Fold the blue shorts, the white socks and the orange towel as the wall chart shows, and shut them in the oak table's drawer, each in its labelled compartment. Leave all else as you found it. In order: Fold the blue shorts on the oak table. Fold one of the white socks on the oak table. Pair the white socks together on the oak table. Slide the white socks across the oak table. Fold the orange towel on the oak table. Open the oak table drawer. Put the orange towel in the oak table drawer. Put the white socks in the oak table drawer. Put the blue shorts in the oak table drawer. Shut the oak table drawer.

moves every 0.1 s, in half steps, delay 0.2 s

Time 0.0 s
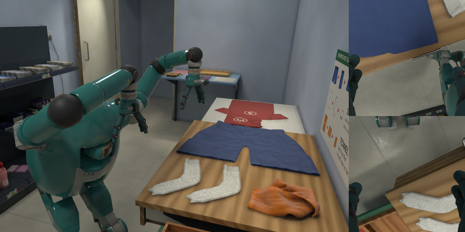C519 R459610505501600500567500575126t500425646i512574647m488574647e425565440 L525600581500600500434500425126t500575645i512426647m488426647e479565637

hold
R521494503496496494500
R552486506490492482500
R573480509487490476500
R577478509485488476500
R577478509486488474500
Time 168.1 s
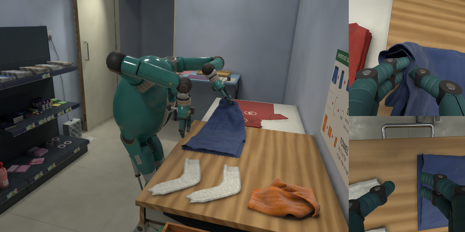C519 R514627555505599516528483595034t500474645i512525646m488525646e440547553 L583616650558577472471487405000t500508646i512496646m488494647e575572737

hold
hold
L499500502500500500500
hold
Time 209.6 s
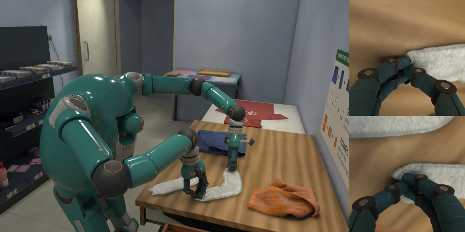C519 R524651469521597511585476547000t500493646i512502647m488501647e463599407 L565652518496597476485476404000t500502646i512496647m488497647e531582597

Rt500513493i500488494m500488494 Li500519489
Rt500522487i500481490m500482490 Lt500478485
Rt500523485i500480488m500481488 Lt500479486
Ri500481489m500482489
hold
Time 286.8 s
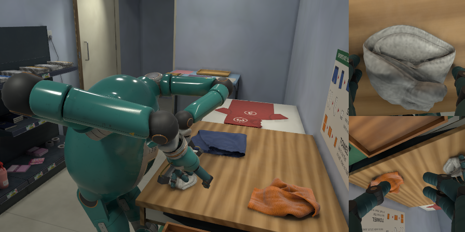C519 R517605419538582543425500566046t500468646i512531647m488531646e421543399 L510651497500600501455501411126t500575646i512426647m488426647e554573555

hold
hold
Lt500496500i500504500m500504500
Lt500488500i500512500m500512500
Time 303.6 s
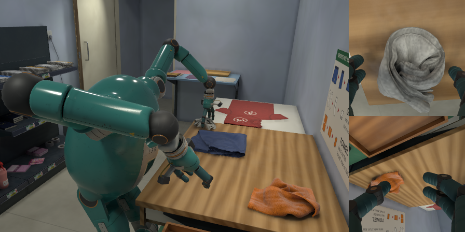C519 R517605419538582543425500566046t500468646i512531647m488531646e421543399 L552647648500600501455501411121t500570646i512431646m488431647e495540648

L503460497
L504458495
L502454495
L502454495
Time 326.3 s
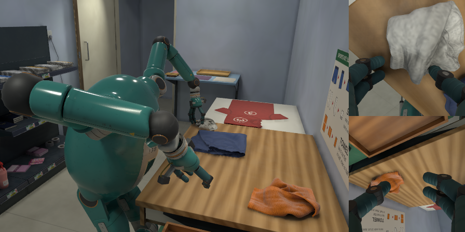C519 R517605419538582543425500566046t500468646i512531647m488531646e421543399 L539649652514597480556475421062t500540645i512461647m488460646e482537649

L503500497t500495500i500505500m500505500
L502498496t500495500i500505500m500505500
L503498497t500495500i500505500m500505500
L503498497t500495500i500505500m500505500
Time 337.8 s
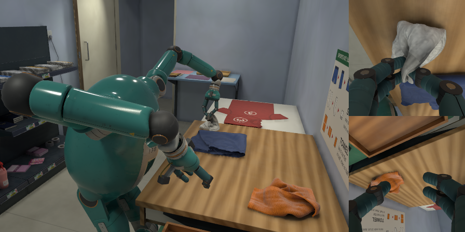C519 R517605419538582543425500566046t500468646i512531647m488531646e421543399 L554637648482593467590502457000t500509646i512492648m488494647e499549652

L497510481524492491500
L497510483521496492500
L498512486520498494500
L497512488520498494500e495494498
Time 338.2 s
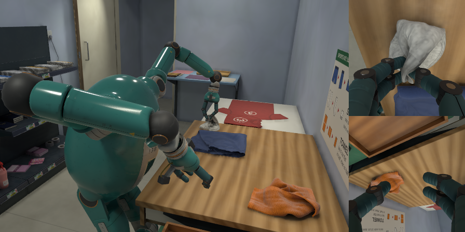C519 R517605419538582543425500566046t500468646i512531647m488531646e421543399 L554639645488598484592505462000t500509646i512492648m488494647e496543650

L497512488521500492500
L498512486521500492500
L497514488520498494500
L497514488520498496500
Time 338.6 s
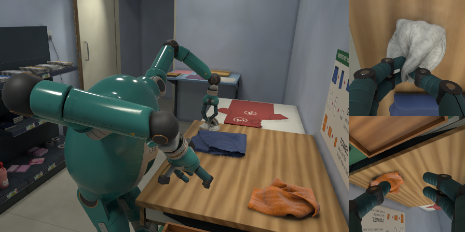C519 R517605419538582543425500566046t500468646i512531647m488531646e421543399 L553642642493600499593506464000t500509646i512491648m488494647e495541649

L497514488518500495500
L497514492513500495500
L498512495508500497500
L499512497505500498500
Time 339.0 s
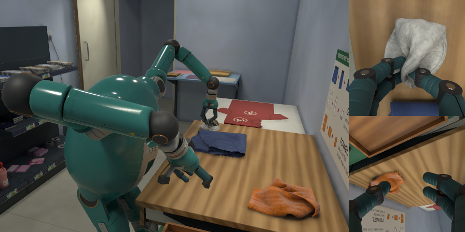C519 R517605419538582543425500566046t500468646i512531647m488531646e421543399 L553645640498599514594507465000t500509646i512491648m488494647e497541648

L501512498
L500508500503500499500
hold
hold
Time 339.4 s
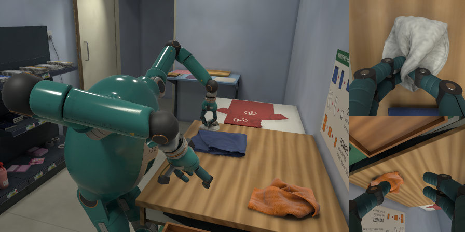C519 R517605419538582543425500566046t500468646i512531647m488531646e421543399 L553647639499598518594507466000t500509646i512491648m488494647e498542649

hold
Lt500490495i500510495m500506497
L500500500t500505498i500495498m500492499
L500498500t500522500i500482499m500476500
Lt500526500i500475499
L500498500t500522500i500476499m500478500
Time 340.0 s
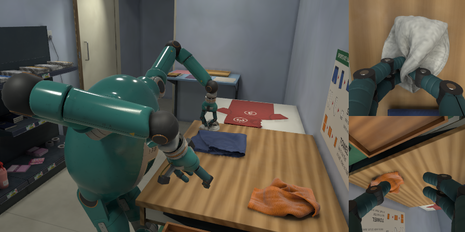C519 R517605419538582543425500566046t500468646i512531647m488531646e421543399 L553647639500598519594507466000t500509646i512491648m488493647e498542649

L500498500t500511499i500487499
L500496500t500504500i500495500
hold
L500496500
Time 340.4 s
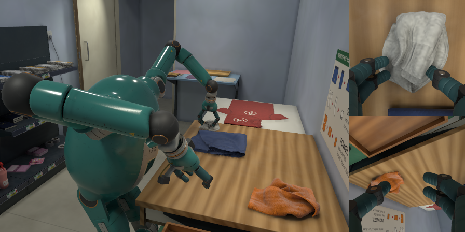C519 R517605419538582543425500566046t500468646i512531647m488531646e421543399 L553647639500598519594507466053t500536646i512465646m488467647e498542649

L500496500
L500494500
L500492500
L500486500
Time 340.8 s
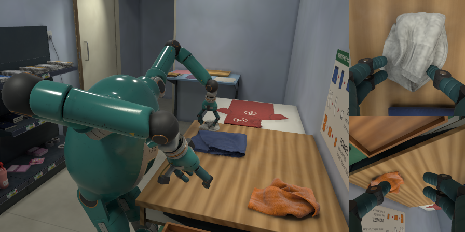C519 R517605419538582543425500566046t500468646i512531647m488531646e421543399 L553646639500598519594507466056t500537646i512464647m488464646e498541648

L500480500
L500476500
L500476500
L500476500
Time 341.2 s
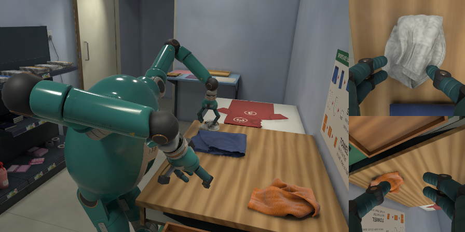C519 R517605419538582543425500566046t500468646i512531647m488531646e421543399 L553643639500598519594507466056t500537646i512464647m488464646e496540648

L500476500
L504470502498510499500
L507462503497520497500
L508460506496526494500
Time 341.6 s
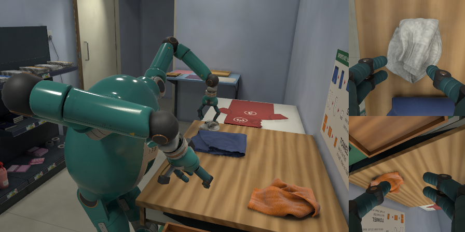C519 R517605419538582543425500566046t500468646i512531647m488531646e421543399 L553638639500598519594507466056t500537646i512464647m488464646e494537647

L508460506496526494500
L508460506496526494500
L510462507498524495500
L506476505499516497500
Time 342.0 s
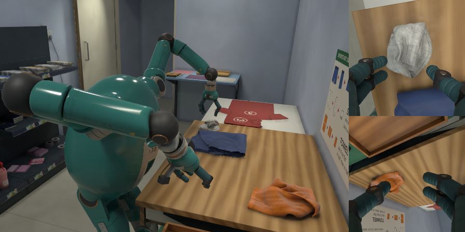C519 R517605419538582543425500566046t500468646i512531647m488531646e421543399 L554630640506598516587503450056t500537646i512464647m488464646e488532644

L502492501
hold
hold
L505498465494504499500t500495500i500505500m500505500
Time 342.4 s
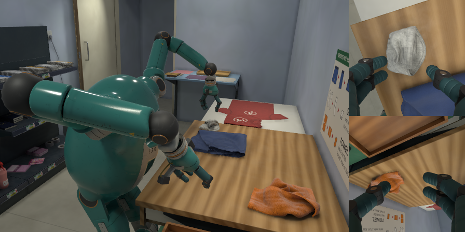C519 R517605419538582543425500566046t500468646i512531647m488531646e421543399 L556624641511598514580500440056t500537646i512464647m488464646e484530644

L508498429490510498500
L510496415488512497500t500495500i500505500m500505500
L510496415486512496500t500496499m500502500
L510496415486512496500t500490498i500507499m500507499
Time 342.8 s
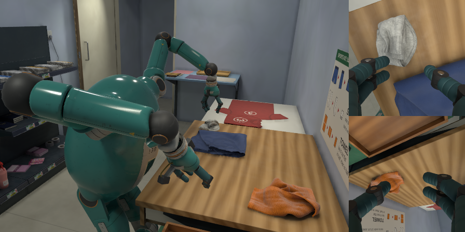C519 R517605419538582543425500566046t500468646i512531647m488531646e421543399 L557624633512599510578497437049t500534646i512468647m488467646e485531644

L512498415486514496500t500499500i500501500m500501500
L512498415486514496500
L512496415486512496500e532536517
L512496415488512497500t500502500
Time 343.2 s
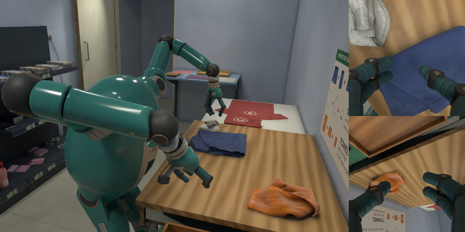C519 R517605419538582543425500566046t500468646i512531647m488531646e421543399 L560623612516599498571488430039t500528645i512472647m488472646e489535646

L512496415488514497500
L510498415486514496500
L510498415486512496500
L512496415486512496500
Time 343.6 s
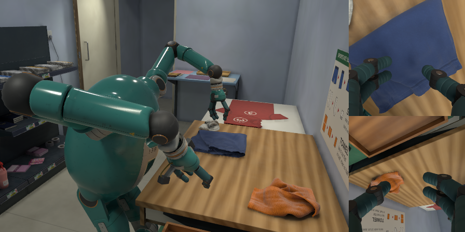C519 R517605419538582543425500566046t500468646i512531647m488531646e421543399 L562622594517598488563479425043t500530645i512471647m488470646e498543650

L513496418486512496500
L514496416486512496500
L512498415489512495500e572576482
L510508415489508495500
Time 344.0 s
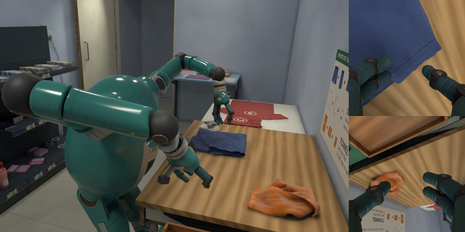C519 R517605419538582543425500566046t500468646i512531647m488531646e421543399 L565621575519595476556470423043t500531645i512471647m488470646e510559651

L509518416491504496500
L511524417491504496500
L511524417492504494500
L511524417492502494500
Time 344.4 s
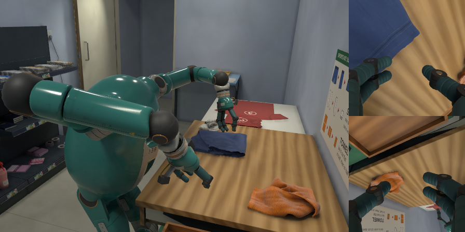C519 R517605419538582543425500566046t500468646i512531647m488531646e421543399 L567623559520593469551464422043t500531645i512471647m488470646e526575645

L510522415492502494500
L510522415492502494500
L511524417492502494500
L511524417491502496500
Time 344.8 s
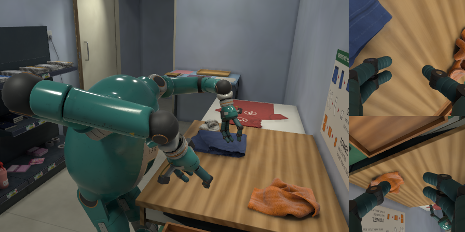C519 R517605419538582543425500566046t500468646i512531647m488531646e421543399 L570628538523590463547456423043t500531645i512471647m488470646e538587634

L509522416491502496500
L509522416492502494500
L509522416492504494500
L511522417492504494500
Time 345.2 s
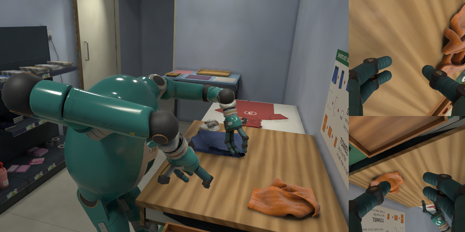C519 R517605419538582543425500566046t500468646i512531647m488531646e421543399 L572633520525587457545450426043t500531645i512471647m488470646e546597620

L512524415490502493500e515526437
L512524415491502496500
L509522416491502496500
L509522416492502494500
